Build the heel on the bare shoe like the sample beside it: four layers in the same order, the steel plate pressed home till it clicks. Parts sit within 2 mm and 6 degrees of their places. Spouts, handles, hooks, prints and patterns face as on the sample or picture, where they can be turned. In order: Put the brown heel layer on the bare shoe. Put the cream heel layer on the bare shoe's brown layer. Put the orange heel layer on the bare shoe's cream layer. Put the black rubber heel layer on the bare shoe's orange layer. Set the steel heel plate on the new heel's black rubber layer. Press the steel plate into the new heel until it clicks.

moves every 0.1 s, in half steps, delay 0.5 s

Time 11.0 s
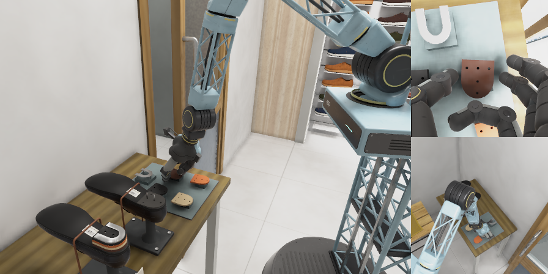C527 R476655483468590528559496580067t500453676i530551678m500543678r470475619e529481460

Rm500488500
Rt500507500
Rm500494500
Rt500504499m500492499
Rt500506499m500489499
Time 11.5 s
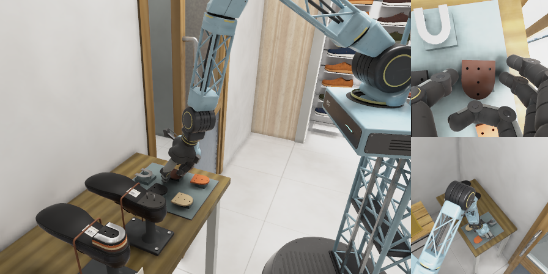C527 R476655483468590528560497580066t500453676i530551678m500542678r470475619e529481459

Rt500508498m500487498
Rt500510498m500485497
Rt500512498m500484496
Rt500513498m500483495
hold
hold
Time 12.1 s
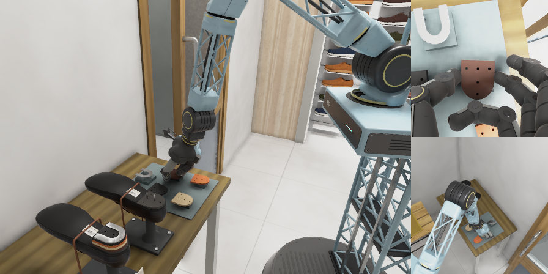C527 R476655483468590528560496580050t500459676i530551678m500533679r470475619e529481459

R502482500
R500462496
R498442478500498500500
R496434456500496500500e546452432
R496430440500496500500e550450442
R498434434502496500500e546450474
R496434432502494500500e542450510
R496430428500492498500e542450522
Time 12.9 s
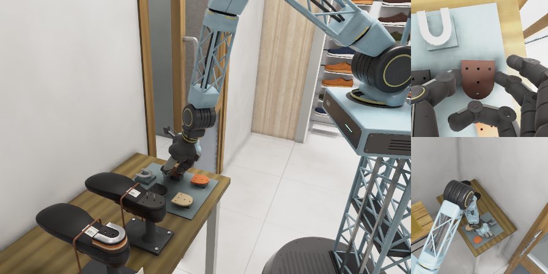C527 R476650482468590528560497580049t500460676i530551678m500533679r470475619e533476454

R496426424500492498500e542452520
R498428418500492500500
R500436414500492500500
R501446410500492500500
R507462404500492498500
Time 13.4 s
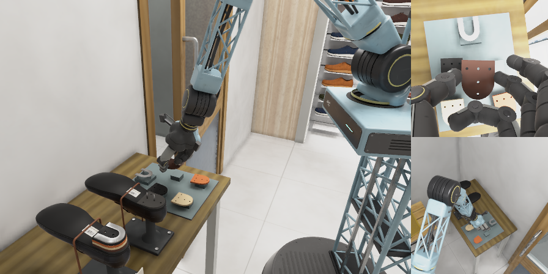C527 R474632466466590527556496583049t500460676i530551678m500533679r470475619e546462449

R513480398500492498500
R517492396500494500500
R521498394498494500500
R521502402498494500500
R518502414500496500500e504510458
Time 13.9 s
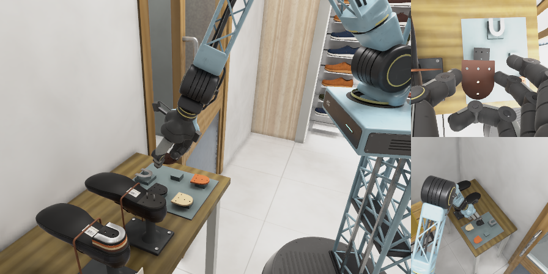C527 R474615443464590525549496587049t500460676i530551678m500533679r470475619e554454449

R514502432e502510464
R510500452500498500500e502506476
R506500476
hold
hold
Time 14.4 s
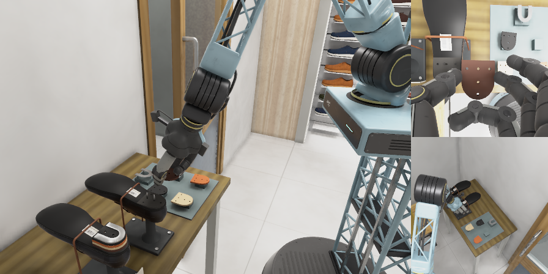C527 R479613416464590523545496589049t500460676i530551678m500533679r470475619e555456439

hold
hold
R484502500
R468504498
R452508498
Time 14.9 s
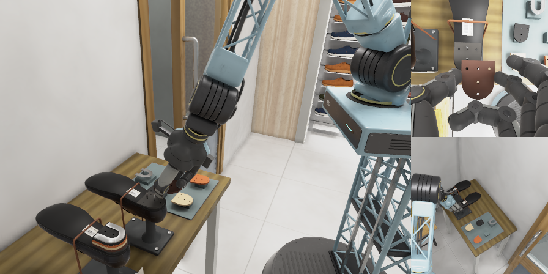C527 R481613407463590522544496590049t500460676i530551678m500533679r470475619e556456436

R448512498
R462516498
R480520498
R494512500498500500500
R500504500
hold
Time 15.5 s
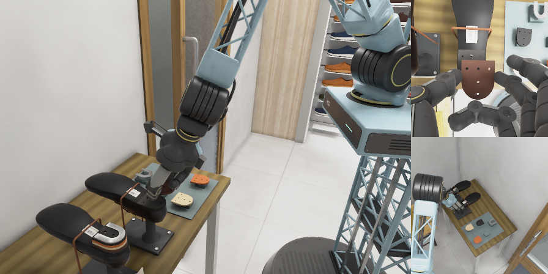C527 R473614407464590522544495590049t500460676i530551678m500533679r470475619e550461437

hold
R500500500
R500504500
R500506500
R500508500
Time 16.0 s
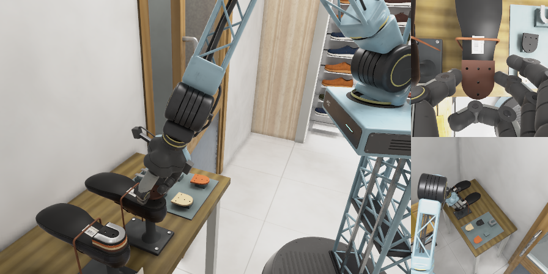C527 R469618407464591522544496590049t500460676i530551678m500533679r470475619e548463437

R500508500502500500500
R500510500
R500510500
R500510502
R500510502
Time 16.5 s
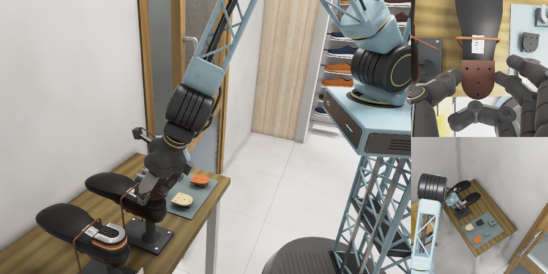C527 R469619407464591522544496590049t500460676i530551678m500533679r470475619e547464436

R502510500
R502510500
R500510500
R500510500
R500506500
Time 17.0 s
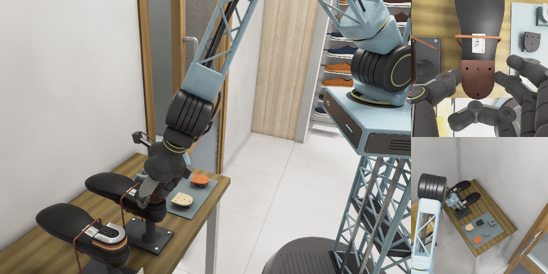C527 R469621407464591523544495590049t500460676i530551678m500533679r470475619e546466435

hold
Rt500501500m500497499
Rt500502499m500495498
Rt500494500m500506499
Rt500490500m500512500
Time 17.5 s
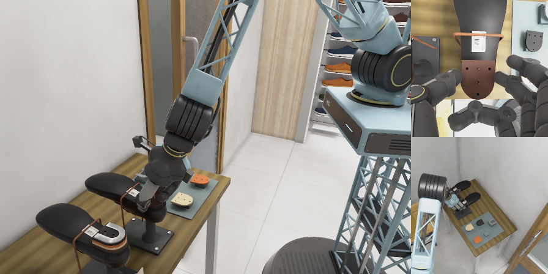C527 R469624407464591523544495590049t500460676i530551678m500533679r470475619e545467434

Rt500487499m500515500
R500500500t500494500m500508500
Rt500501500m500499500
Rt500504500
hold
hold
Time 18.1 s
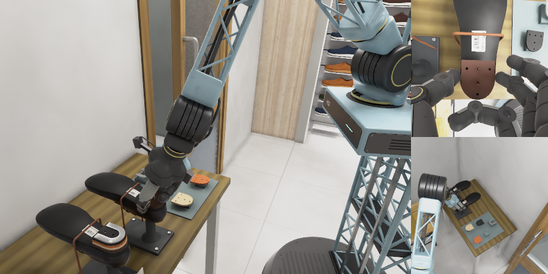C527 R469624407464591523544495590064t500453676i530551678m500541678r470475619e545467434

hold
Rt500501500
hold
hold
R500482500
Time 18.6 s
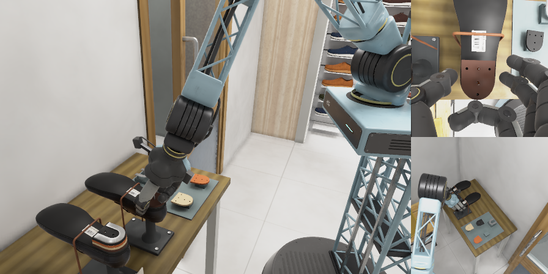C527 R469624407464591523544495590067t500453676i530551678m500543678r470475619e545467434

R502464502
R506446514
R512444532
R524458558e536454534
R536482582e536458530
R541496594
R541500598
R543508596498500500500
R541518590
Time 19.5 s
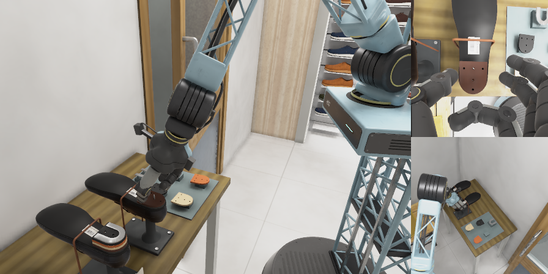C527 R471613411464590522544495590067t500453676i530551678m500543678r470475619e552458441

R534546576
R524572556
R514592530
R506598512500502500500
R502592504500502500500
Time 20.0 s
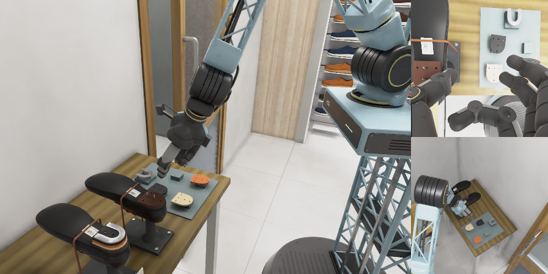C527 R482613436463591521544497590067t500453676i530551678m500543678r470475619e559451448

R500578500
R500556500
R500538498
R500518500
hold
